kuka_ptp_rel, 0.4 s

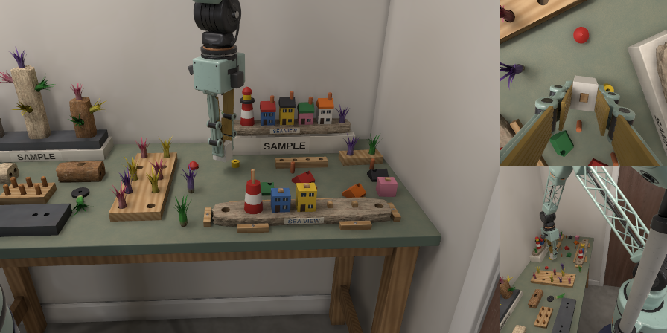R joints -11 43 108 1 29 -90, 762 148 89, 1 1 -100, 98 19 1, 35. Torso joints 144. Base. Camera 55 -567 544, 67 58 -46, 66 -76 -1

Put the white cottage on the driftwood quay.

PTP_REL {A1 6.55, A2 -0.67, A3 0.17, A4 0.28, A5 0.38, A6 25.99}
GRIP(0.0)
